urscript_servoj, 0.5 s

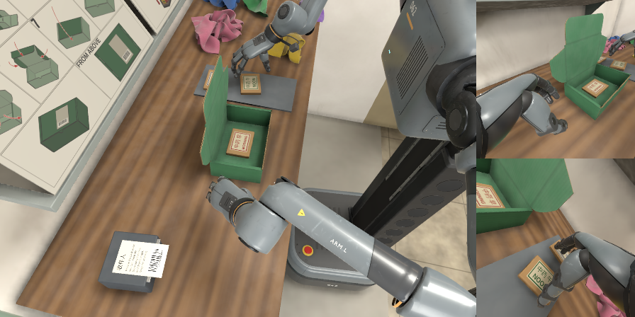R joints 74 94 -124 127 -5 -29 95, 461 -283 90, 5 -9 -99, 95 30 2, 96, tips 17 -11 122, 29 105 124, 6 105 124, -18 105 121. L joints -7 72 -12 125 89 -43 8, 453 227 139, -19 -47 -86, -91 41 -3, 47, tips 17 -15 124, 26 -79 125, 6 -78 124, -15 -79 121. Torso joints 696. Base. Camera 424 581 808, 5 -56 -83, -99 -11 2
servoj([1.2884, 1.6341, -2.1614, 2.2084, -0.0812, -0.4977, 1.6544]) # right
rq_move(0) # right
set_thumb([0.017, -0.011, 0.122]) # right
set_index([0.029, 0.105, 0.124]) # right
set_middle([0.006, 0.105, 0.124]) # right
set_ring([-0.018, 0.105, 0.121]) # right
servoj([-0.1210, 1.2500, -0.2098, 2.1748, 1.5583, -0.7504, 0.1456]) # left
rq_move(131) # left
set_thumb([0.017, -0.015, 0.124]) # left
set_index([0.026, -0.079, 0.125]) # left
set_middle([0.006, -0.078, 0.124]) # left
set_ring([-0.015, -0.079, 0.121]) # left
set_torso([0.696])
set_base([0.000, 0.000, 0.0000])

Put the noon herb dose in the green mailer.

servoj([1.2674, 1.6024, -2.1389, 2.2151, -0.0237, -0.6327, 1.7442]) # right
rq_move(2) # right
set_thumb([0.017, -0.012, 0.122]) # right
set_ring([-0.017, 0.105, 0.121]) # right
rq_move(130) # left
set_thumb([0.017, -0.014, 0.124]) # left
set_middle([0.006, -0.079, 0.125]) # left
set_ring([-0.016, -0.079, 0.121]) # left
set_base([0.000, 0.000, 0.0004])
